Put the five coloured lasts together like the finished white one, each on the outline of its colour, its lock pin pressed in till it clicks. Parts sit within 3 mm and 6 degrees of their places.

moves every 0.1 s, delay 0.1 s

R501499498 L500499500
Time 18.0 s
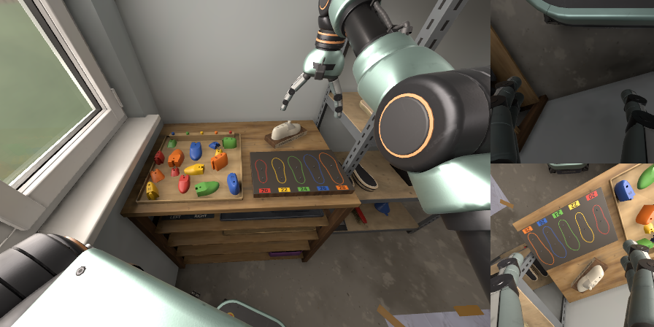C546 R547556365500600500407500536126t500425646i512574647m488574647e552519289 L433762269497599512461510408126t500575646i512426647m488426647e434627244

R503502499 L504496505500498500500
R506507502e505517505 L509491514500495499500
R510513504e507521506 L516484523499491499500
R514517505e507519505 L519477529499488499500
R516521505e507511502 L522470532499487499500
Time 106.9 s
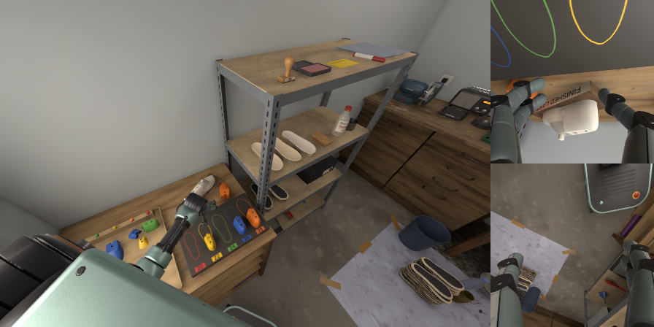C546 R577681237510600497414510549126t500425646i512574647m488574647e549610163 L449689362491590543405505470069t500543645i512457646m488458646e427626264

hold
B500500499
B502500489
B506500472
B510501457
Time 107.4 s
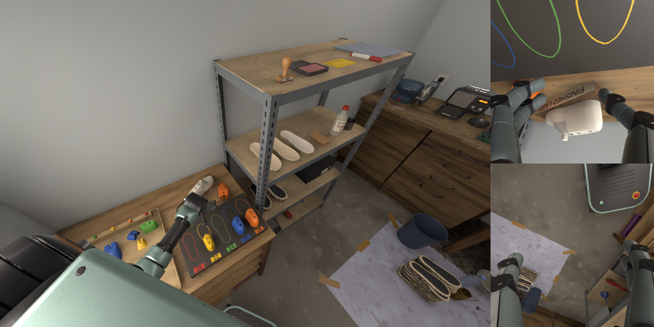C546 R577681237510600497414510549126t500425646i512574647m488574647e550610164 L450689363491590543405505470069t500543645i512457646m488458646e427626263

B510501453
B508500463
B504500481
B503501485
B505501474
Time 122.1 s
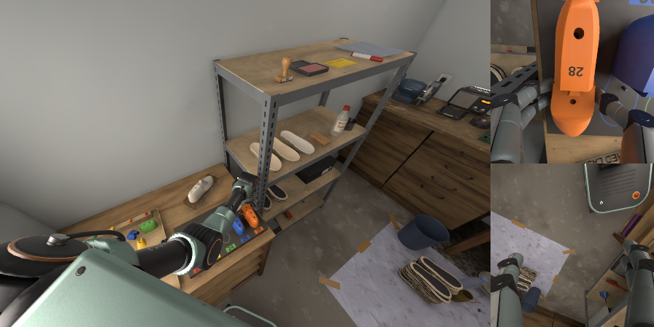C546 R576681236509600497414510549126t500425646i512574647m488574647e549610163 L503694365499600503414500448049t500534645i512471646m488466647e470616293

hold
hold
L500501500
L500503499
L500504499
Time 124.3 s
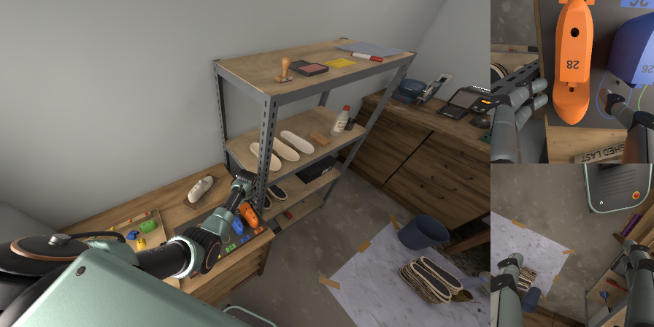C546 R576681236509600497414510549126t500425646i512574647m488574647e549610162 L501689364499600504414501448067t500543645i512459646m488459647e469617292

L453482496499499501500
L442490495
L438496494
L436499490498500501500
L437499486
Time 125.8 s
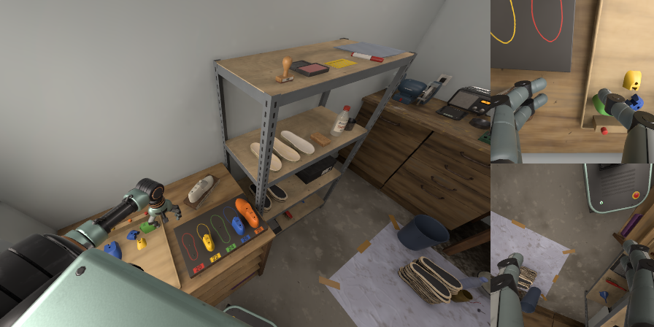C546 R577681237510600497414510549126t500425646i512574647m488574647e550610163 L406682342495600499416495447067t500543645i512459646m488459647e384597272

L441499477499500501500
L442499478
L440499477499499501500
L441501477498499500500
L443504479498500500500
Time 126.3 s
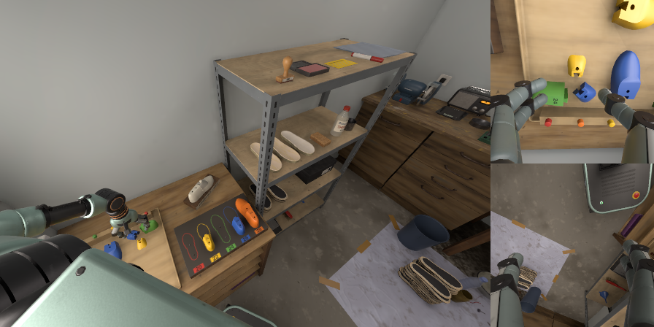C546 R577681237510599497414510549126t500425646i512574647m488574647e550610163 L377683332494600497416493446067t500543645i512459646m488459647e371571276

L444507479499500501500
L450512481
L459517483
L474521488
L488521493
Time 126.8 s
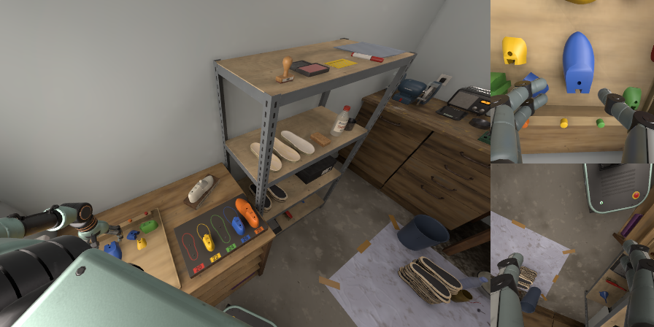C546 R577681237510599497414510549126t500425646i512574647m488574647e550610163 L350690322494600496416492446067t500543645i512459646m488459647e372576271

L497514497
hold
hold
L501499500500500501500
hold
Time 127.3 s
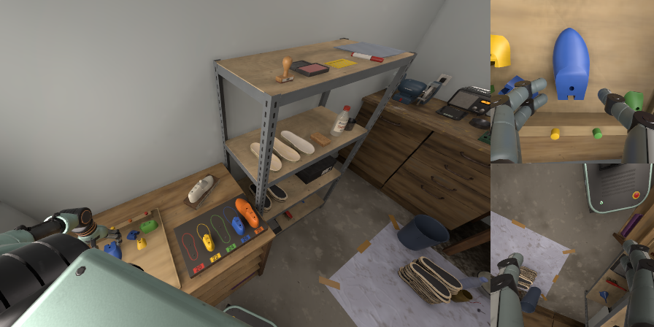C546 R577681236510600497414510549126t500425646i512574647m488574647e550610163 L349694322493600496416492446067t500543645i512459646m488459647e374582270

hold
L501505500
L501512500
L501516499
L501516499
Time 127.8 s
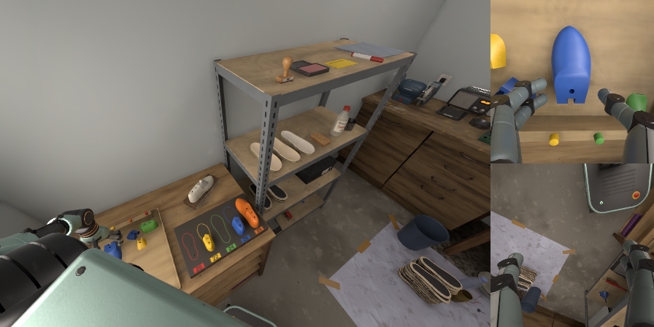C546 R577681237510600497414510549126t500425646i512574647m488574647e550610163 L349699322493600496416492446067t500543645i512459646m488459647e377588269

L501513499
L501509499
hold
hold
L501498500
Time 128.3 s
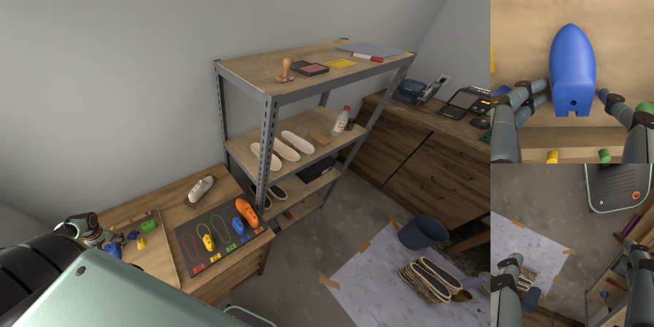C546 R577681237510599497414510549126t500425646i512574647m488574647e550610163 L349703321493600496416492446067t500543645i512459646m488459647e381593270

hold
L501499500
hold
Lt500495500i500505500m500505500
hold
Lt500495500i500505500m500505500
Lt500495500i500505500m500505500
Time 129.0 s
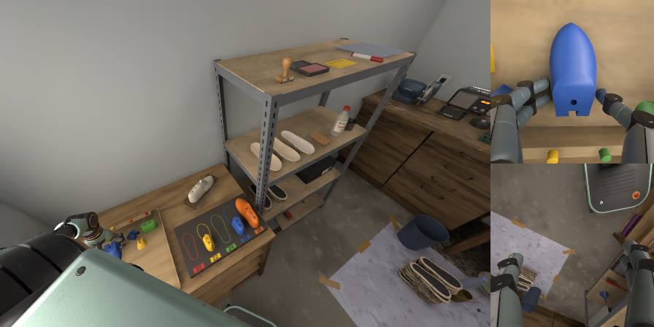C546 R577681237510599497414510549126t500425646i512574647m488574647e550610163 L349703322493600496416491446059t500539645i512463646m488463647e381593270

Lt500495500i500505500m500505500
Lt500495500i500505500m500505500
Lt500499500i500500501m500505500
Lm500505500
Lm500505500
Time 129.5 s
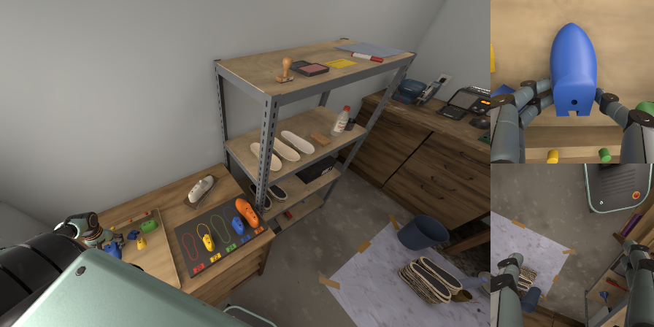C546 R577681237510599497414510549126t500425646i512574647m488574647e550610163 L349703322493600496416491446051t500535646i512465647m488470647e381593270

Lt500495499i500504499m500503499
Lt500485497i500512498m500510498
Lt500476493i500518495m500516495
L501496500t500474492i500520495m500519494
L501491500t500474492i500521495m500520494
L505485501
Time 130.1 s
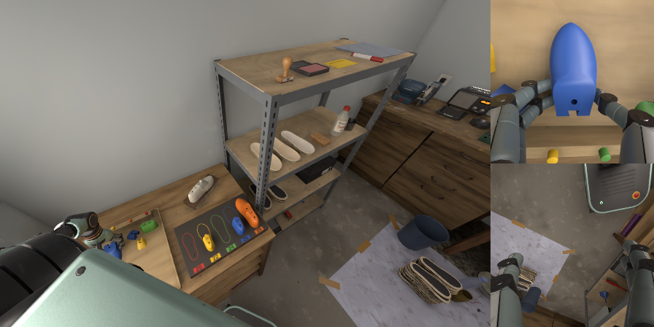C546 R577681237510599497414510549126t500425646i512574647m488574647e550610163 L349703322493600496416491446046t500533645i512467647m488472646e380593270

L514481502
L525479506500497500500
L537481509499492500500
L547484511499482499500
L553486513500471499500
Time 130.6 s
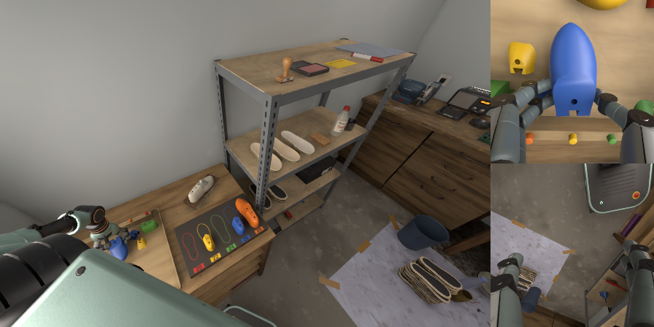C546 R577681237510599497414510549126t500425646i512574647m488574647e550610163 L361694325493600495421491440046t500532645i512467647m488472646e374582270

L555488514500463500500
L555491514500459500500
L556492514500458499500
L559492514500457499500
L558493514500459499500
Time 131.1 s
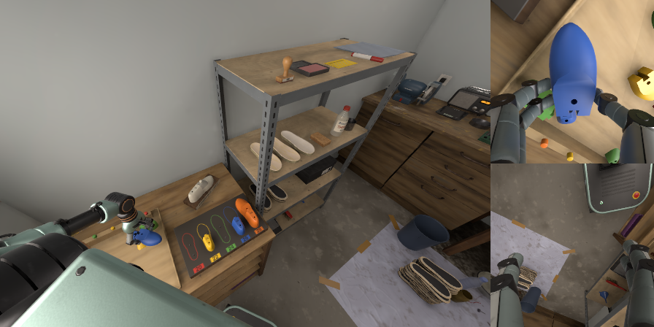C546 R577681237510599497414510549126t500425646i512574647m488574647e550610163 L390689332498600492477491403046t500532645i512467647m488472646e377587270

L559493514500458499500
L557493514500459499500
L558492514500458499500
L558492514500458499500
L559492514500457500500
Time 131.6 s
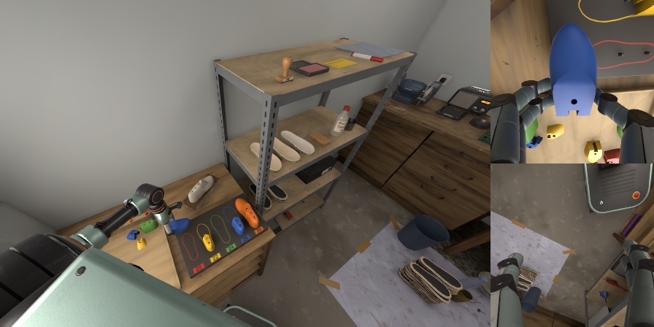C546 R577681236510599497414510549126t500425646i512574647m488574647e550610163 L424685340507600494557491418046t500532645i512467647m488472646e394608271

L558493513500459500500
L558493513501459500500
L559493513501458500500
L557493513501459500500
L559493514501458500500
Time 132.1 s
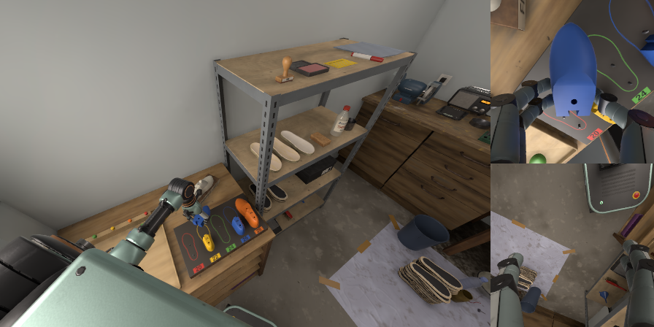C546 R577681236510599497414510549126t500425646i512574647m488574647e549610163 L451682346509600500596491473046t500532645i512467647m488472646e414621272

L556494513500459500500
L554495512500461500500
L548496511501466500500
L541498509501473500500
L531502506501482500500
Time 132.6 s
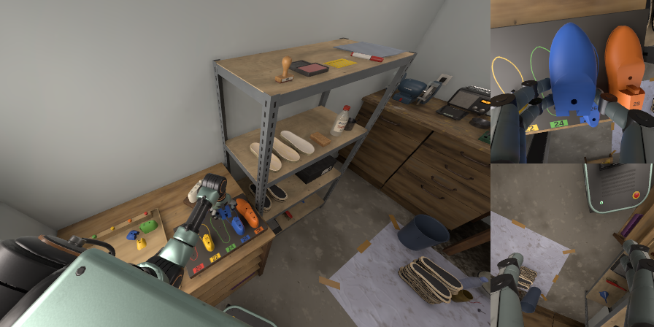C546 R576681236510600497414510549126t500425646i512574647m488574647e549610163 L479680353507600506591491540046t500532645i512467647m488472646e444627275

L520503504501491500500
L509501502
hold
L498499499500500500500
hold
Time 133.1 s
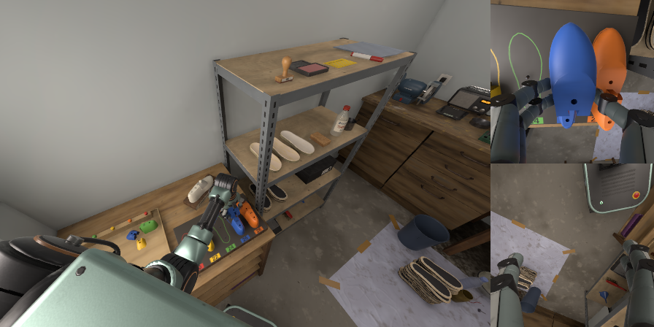C546 R576681236509600497414510549126t500425646i512574647m488574647e549610163 L487682355506600507586491551046t500532645i512467647m488472646e454626277

L498500499
L497501499501499499500
L496503499
L497504499
L499504498
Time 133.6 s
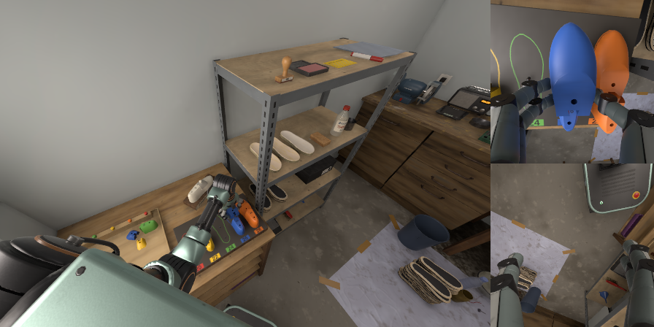C546 R576681236509600497414510549126t500425646i512574647m488574647e549610163 L485683355506599508585491552046t500532645i512467647m488472646e453626276

L501503498
L501502498
L501501498
L500501498
L499502499
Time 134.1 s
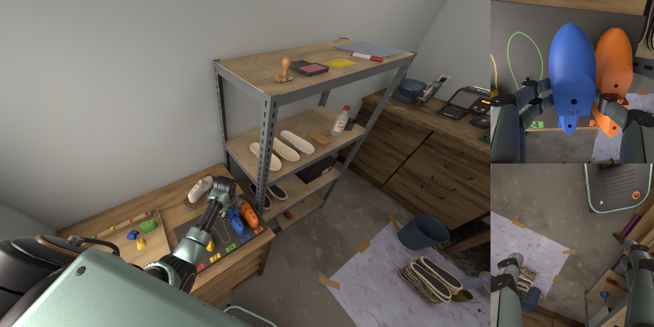C546 R576681236509600497414510549126t500425646i512574647m488574647e549610163 L486685354507599508585490552046t500532645i512467647m488472646e453626276

L499503499
L499503499
L500504499
L500504499
L500504499
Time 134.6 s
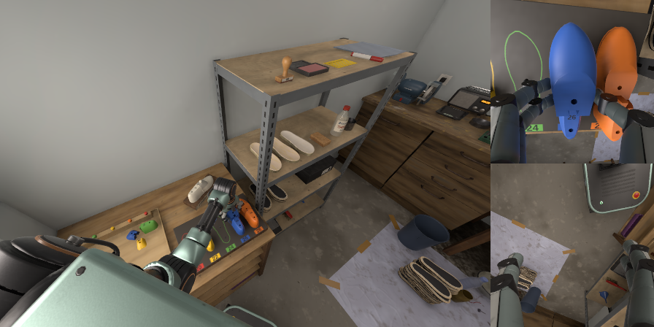C546 R576681236510600497414510549126t500425646i512574647m488574647e549610163 L485687354507600507585491552046t500532645i512467647m488472646e453626276

L500504499501501500500
L500505499
L499505499
L499504500
L500504499500500500500
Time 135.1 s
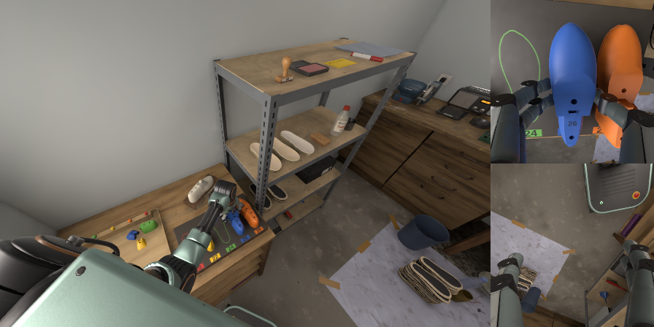C546 R576681236510600497414510549126t500425646i512574647m488574647e549610163 L485690354507599508585490551046t500532645i512467647m488472646e453626276

L500505499
L500505499
L499504499
L500504499
L500505499
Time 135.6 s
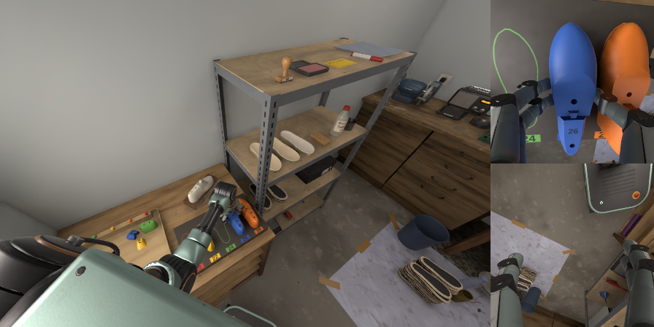C546 R576681236509600497414510549126t500425646i512574647m488574647e549610163 L486693354507599508585490551046t500532645i512467647m488472646e453626276

L500505499
L499504499
L499504499
L500505499
L500504500
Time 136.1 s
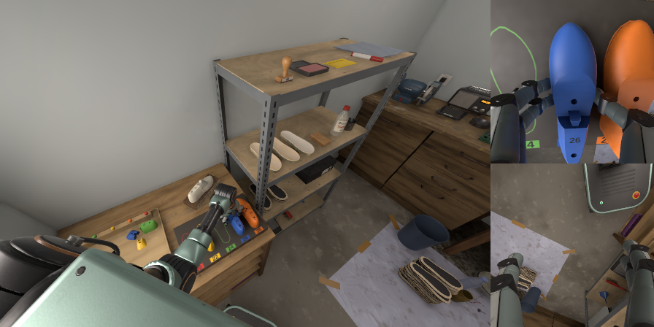C546 R576681236510600497414510549126t500425646i512574647m488574647e549610163 L486696354507599508585490551046t500532645i512467647m488472646e453626276

hold
L500501499
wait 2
Lt500484496i500513497m500512497
L500500499t500497500i500502500m500502500
Lt500501500i500499500m500499500
L500499499t500502500i500498500m500498500
L500497499t500503500i500497500m500497500
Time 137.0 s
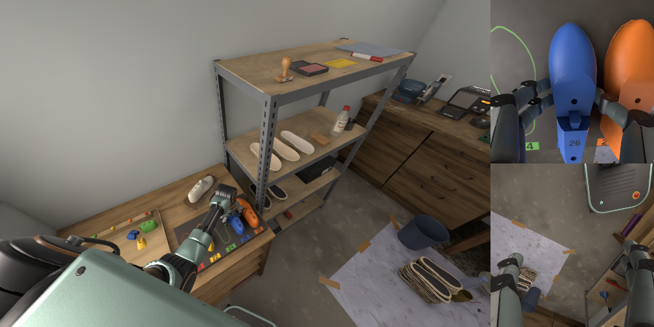C546 R576681237510600497414510549126t500425646i512574647m488574647e549610163 L486697355506599508586491551050t500534645i512465647m488470646e454626277

L500495499t500504500i500496500m500493500
L499490499t500504500
L497486499t500502500i500499500m500495500
L489480498
L480477496500502500500
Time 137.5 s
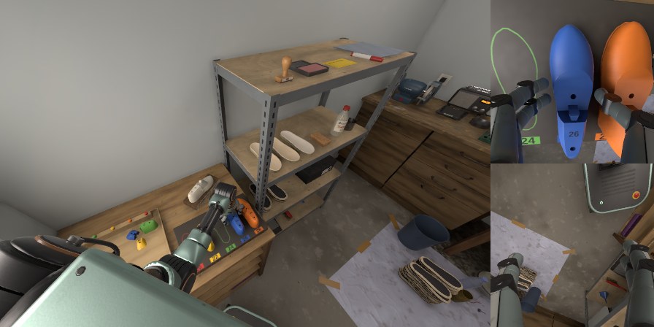C546 R576681236509600497414510549126t500425646i512574647m488574647e549610163 L485693354507599508585490551059t500539645i512462647m488464646e453626276

L466479494499507500500
L452483493499514501500
L443489492499523501500
L439493490499530501500
L438496490499533502500
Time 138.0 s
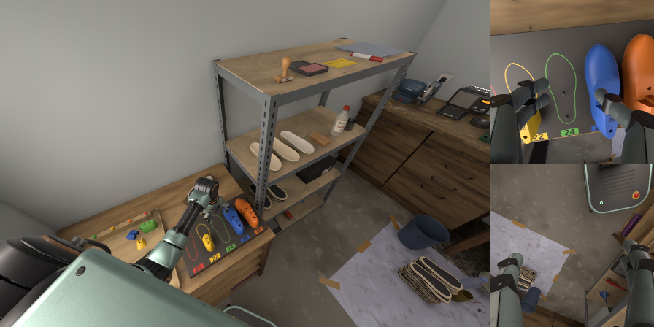C546 R576681237509600497414510549126t500425646i512574647m488574647e549610163 L463684351507600505596492528059t500539645i512462647m488463646e427625274

L437498490499535502500
L438499490499535502500
L438499490500534502500
L439499490500534502500
L438499490500534502500
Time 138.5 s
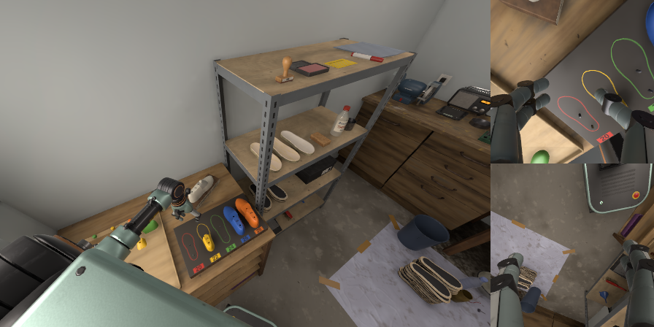C546 R577681236510600497414510549126t500425646i512574647m488574647e550610163 L430683346505600501594496466059t500539645i512462647m488463646e396610273

L438500490500535502500
L439500490501534502500
L440500490501534501500
L438500490501535501500
L439504490502535501500
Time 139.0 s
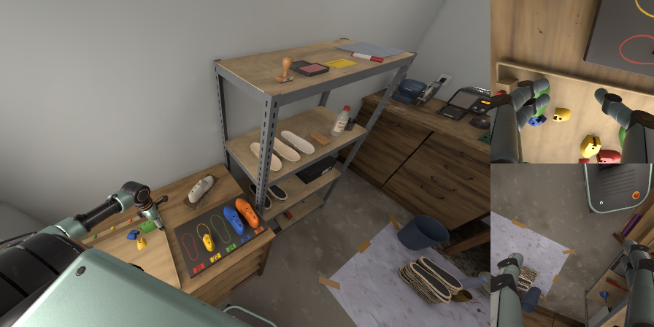C546 R577681237510600497414510549126t500425646i512574647m488574647e550610163 L400684342502600499561498421059t500539645i512462647m488463646e380592273

L442508490502533502500
L449513491502529502500
L458517493502524501500
L474521495501514500500
L487520497
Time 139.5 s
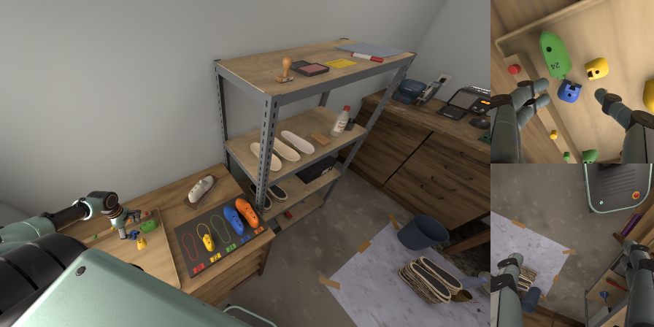C546 R577681237510599497414510549126t500425646i512574647m488574647e550610163 L371689338501600502510502401059t500539645i512462647m488463646e376584273

L496513498
hold
hold
hold
L500505499500501501500t500497500i500504500m500503500
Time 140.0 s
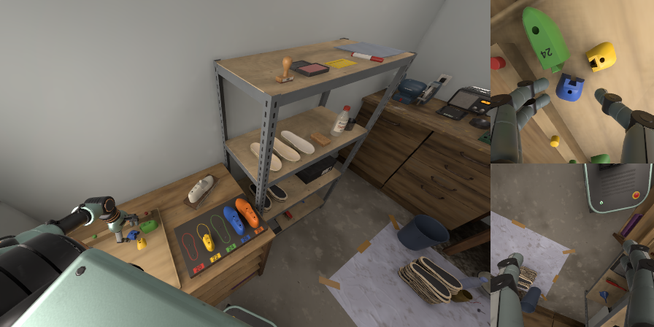C546 R577681236510599497414510549126t500425646i512574647m488574647e550610163 L367695338501600502505502400059t500539645i512462647m488463646e379590273

L499512500500502501500t500496500i500503500
L500517500t500497500i500503500
L500516500t500495500i500504500m500504500
L501513499500500500500t500499500i500501500m500501500
L501508500t500501500
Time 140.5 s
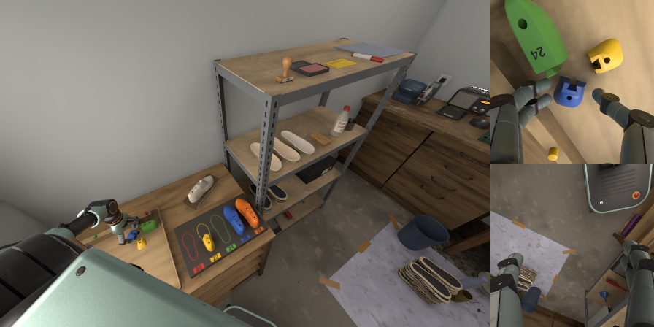C546 R577681237510599497414510549126t500425646i512574647m488574647e550610163 L367703338500600502504502400050t500534645i512466647m488467646e385598274

hold
L500500500t500501500
hold
Lm500497501
Lt500491500i500509500
Lt500490500i500508500
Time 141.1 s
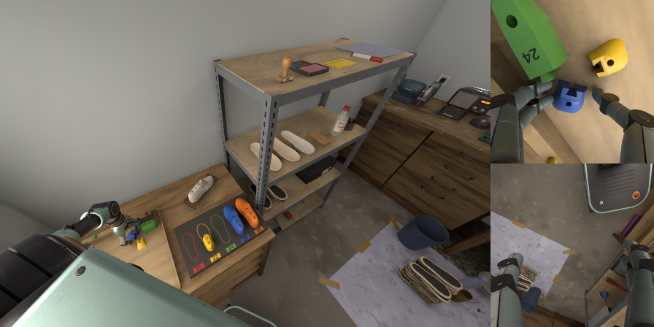C546 R577681237510600497414510549126t500425646i512574647m488574647e549610163 L367704338500600502503502400049t500533646i512467647m488467647e386599275

Lt500491500i500508500m500498500
Li500508500
Li500507500
Lt500497500i500508499
Lt500495500i500509499
Lt500493499i500510498
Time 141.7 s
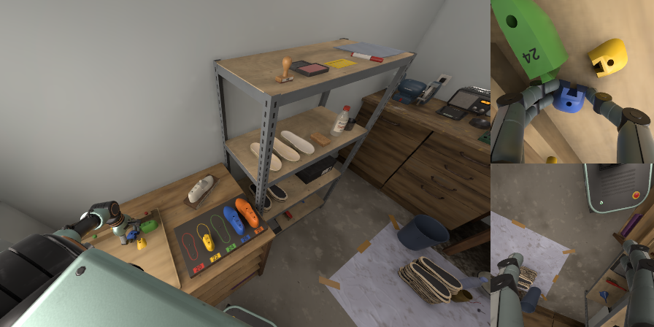C546 R577681237510600497414510549126t500425646i512574647m488574647e549610163 L367704338500600502503502400037t500526646i512476647m488467647e386599275

Lt500492498i500511497
Lt500491497
Lt500490496i500511497
hold
hold
L500499500
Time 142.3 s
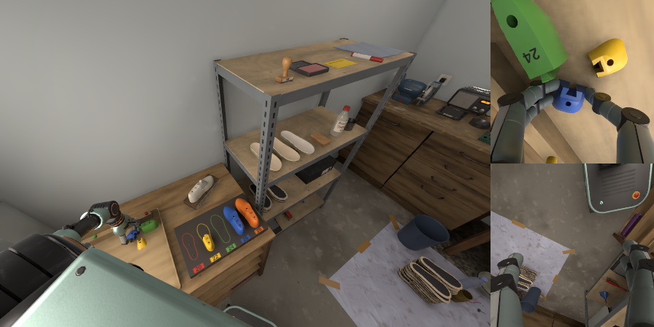C546 R577681237510600497414510549126t500425646i512574647m488574647e549610163 L367704338500600502503502400036t500524645i512476648m488467647e386599275

L500497500
L500494500
L501489500
L502481500
L504474500t500500501
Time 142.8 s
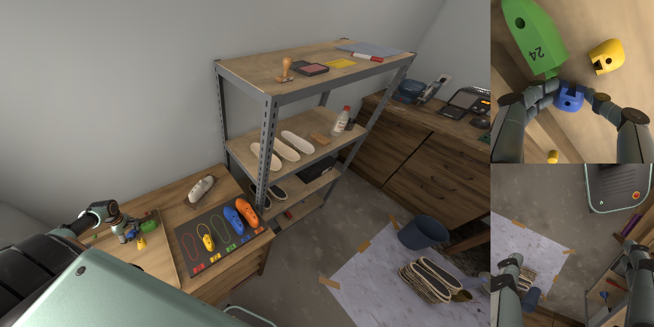C546 R577681236510599497414510549126t500425646i512574647m488574647e550610163 L367700338500600502504502400036t500524645i512476648m488466647e383595273

L510466501
L519460502t500500501i500510497
L533460503500502500500t500496500i500507498
L546464505500505500500t500492498
L557473506499509500500t500488496
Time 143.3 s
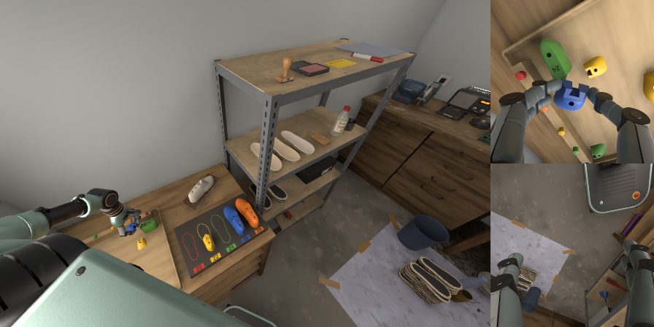C546 R577681237510599497414510549126t500425646i512574647m488574647e550610163 L380681340500600503500503400039t500527647i512478647m488465647e372572277

L560484507499512499500
L561491508500514499500
L562495508500514500500
L563498507501514500500
L563499508501514500500
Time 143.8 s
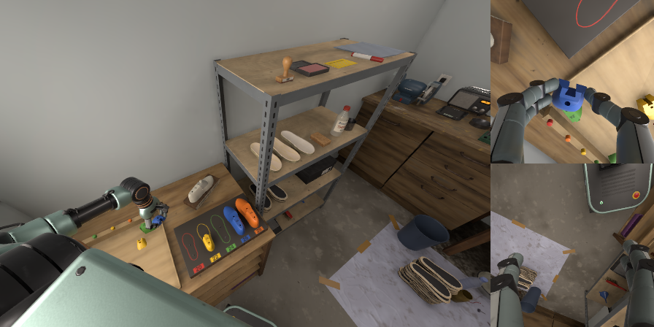C546 R577681237510599497414510549126t500425646i512574647m488574647e550610163 L409676343500600502479502402036t500524645i512475648m488465647e377586274

L562499508500513501500
L565500508500514501500
L563500508500514501500
L563499507501514500500
L563499507501514500500
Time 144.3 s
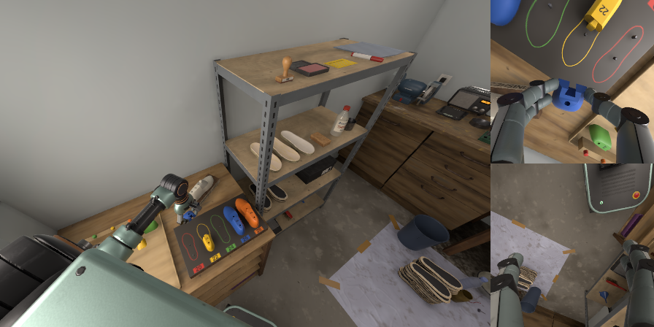C546 R577681236510599497414510549126t500425646i512574647m488574647e549610163 L445677347500600503452502412036t500523645i512475648m488465647e413620273

L562500507500513501500
L562501507500513501500
L559502507501513500500
L554504506501513500500
L546507505501511500500
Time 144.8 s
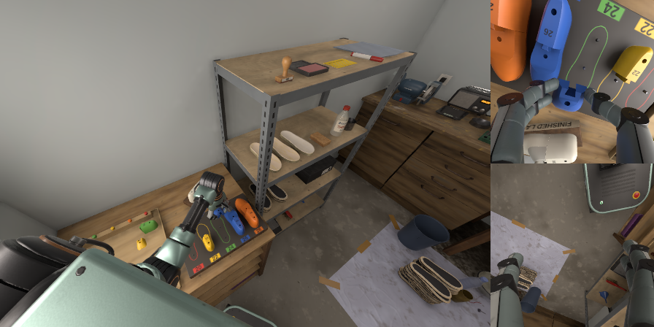C546 R576681236510600497414510549126t500425646i512574647m488574647e549610163 L476678351500600503433502426036t500523645i512475648m488465647e448627275

L534510504500507500500
L521512502
L510508501
hold
hold
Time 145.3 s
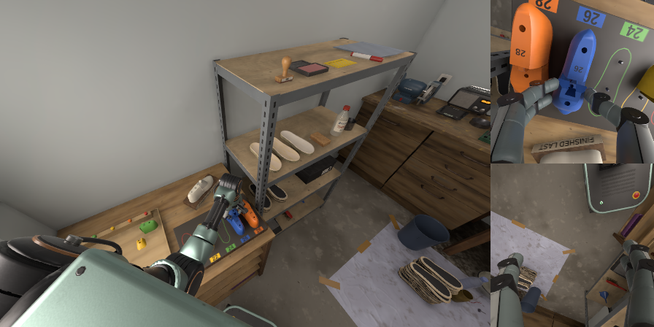C546 R576681236509600497414510549126t500425646i512574647m488574647e549610163 L487682352500600503428502430036t500523645i512475648m488465647e458625277

L499499498
hold
hold
hold
L498500499
hold
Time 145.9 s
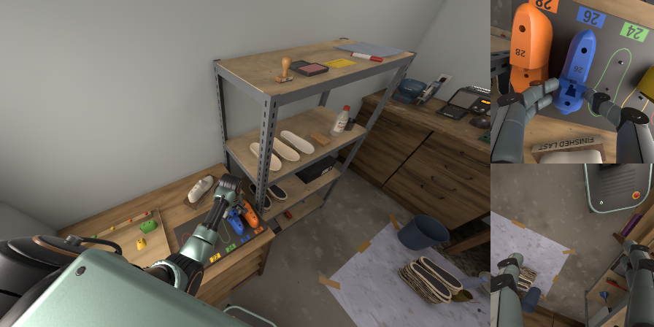C546 R576681236509600497414510549126t500425646i512574647m488574647e549610163 L487682352500600503428502430036t500523645i512475648m488465647e458626277

hold
hold
L499500499502500499500
L499502498504499497500
L499503498503498497500
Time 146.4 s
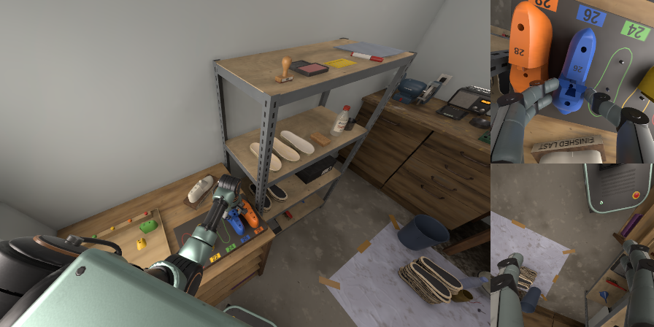C546 R576681236509600497414510549126t500425646i512574647m488574647e549610163 L487683352502600505429505430036t500523645i512475648m488465647e456626275

L499504499
L499504499
L500503498501500500500
L500501498
L500501499
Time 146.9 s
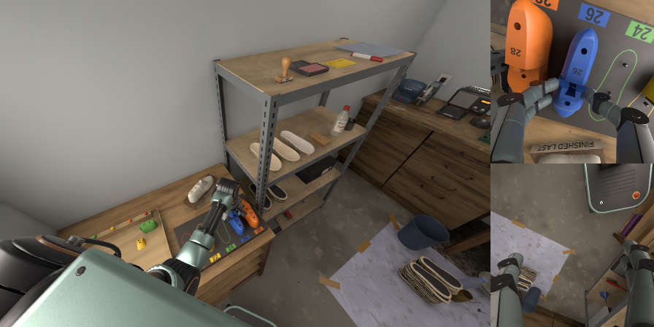C546 R576681236510600497414510549126t500425646i512574647m488574647e549610163 L487685351503600507430507429036t500523645i512475648m488465647e456627273

L500502499
L500502499
L499503499
L499504499
L499505499
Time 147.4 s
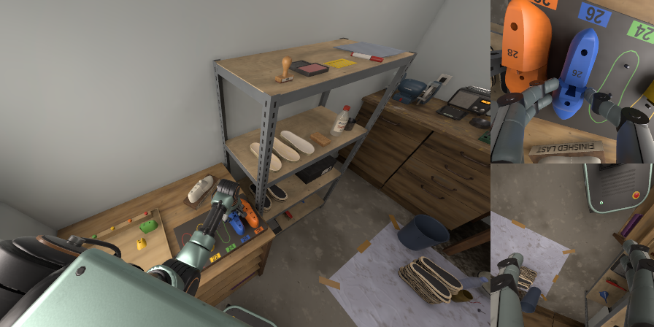C546 R576681236510600497414510549126t500425646i512574647m488574647e549610163 L487687352503600507430507429036t500523645i512475648m488465647e456627273

L500505499
L500505500
L500504500
L499503499
L499501499
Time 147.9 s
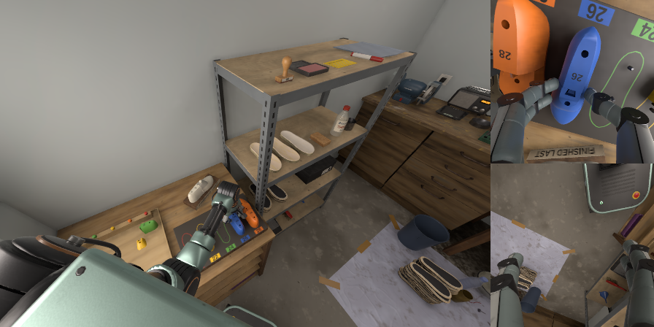C546 R576681237509600497414510549126t500425646i512574647m488574647e549610163 L487690352503600507430507429036t500523645i512475648m488465647e456627274

Lt500501501i500509498
Li500508498
Lt500502501i500507498
Lt500499500i500503499
Lt500498499i500499500
Lt500499499i500498500m500498500
